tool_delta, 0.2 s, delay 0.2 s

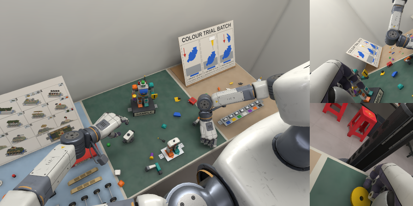R 321 964 516, 0 100 -1, 29 -1 -96, 25, tips 16 19 107, 16 74 108, 6 44 74, -10 40 66, -22 39 59. L -93 728 434, 32 86 38, -55 50 -67, 22, tips 15 -21 124, 15 -73 126, 6 -44 74, -10 -40 66, -21 -39 59. Base. Camera 960, 4 79 61, 100 -5 0

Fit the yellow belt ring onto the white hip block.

R500500500500500500496t501503500i501496499m500500499r500500500l500500500 L500500500t500500500i500500500m500500500r500500500l500500499 B500500500
